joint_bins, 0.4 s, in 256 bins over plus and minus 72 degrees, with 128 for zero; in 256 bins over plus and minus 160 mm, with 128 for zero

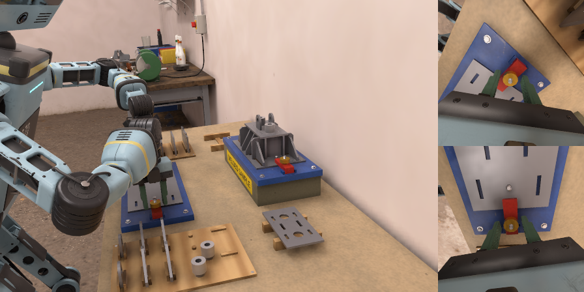R joints 73 36 -64 113 -119 102 147, 426 -163 46, 0 -1 -100, 99 16 0, 44. L joints 107 40 -106 113 79 -74 -168, 429 168 46, 0 0 -100, 89 46 0, 44. Torso joints 445. Base. Camera 411 -1134 536, 20 92 -33, 97 -24 -7

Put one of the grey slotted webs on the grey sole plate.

129 128 129 129 130 130 129 103 130 129 129 130 130 126 129 102 128 128 128 128
